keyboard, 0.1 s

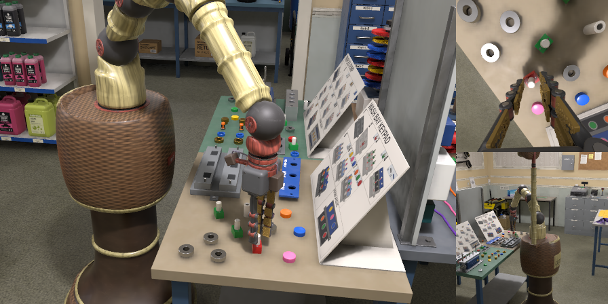R 83 625 875, 0 100 0, 53 0 85, 30. Base. Camera 1498, 1 43 90, 100 -2 0

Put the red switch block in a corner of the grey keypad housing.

> f1 x30
